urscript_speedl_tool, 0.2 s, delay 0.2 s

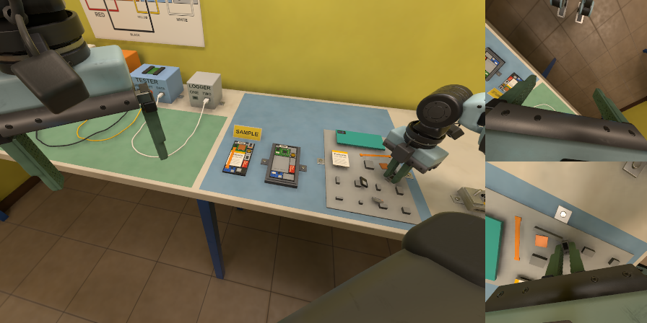R 397 436 383, 0 100 0, 41 0 -91, 13. L -162 191 189, 0 100 0, -91 0 -42, 110. Base. Camera 454, 0 71 71, 100 0 0

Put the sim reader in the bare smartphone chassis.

speedl(in_tool([-0.001, 0.000, -0.033, 0.00, 0.00, 0.00]), a=5) # right
rq_move(234) # right
speedl(in_tool([0.000, 0.000, 0.000, 0.00, 0.00, 0.00]), a=5) # left
rq_move(0) # left
set_base([0.000, 0.000, 0.00])
